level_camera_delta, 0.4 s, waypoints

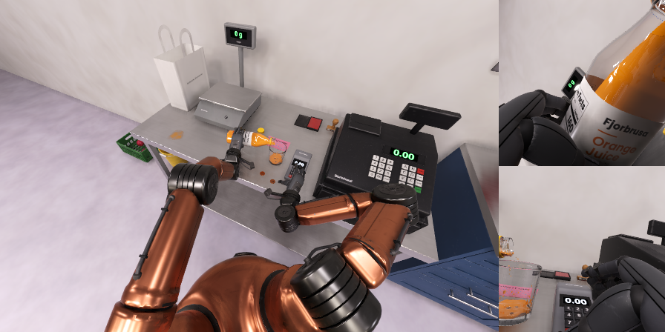R 163 601 443, -13 54 83, 70 -54 46, 81, tips 13 -10 103, 18 89 104, 3 90 105, -11 90 102. L -32 583 646, 18 52 83, -4 85 -53, 63, tips 13 2 105, 17 -73 106, 3 -73 105, -11 -74 102. Camera 678, 0 78 63, 100 0 0

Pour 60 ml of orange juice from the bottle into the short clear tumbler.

R500500499i500500500r500500500 L499497498500500500485t501466499i500512499m500512498r500505500
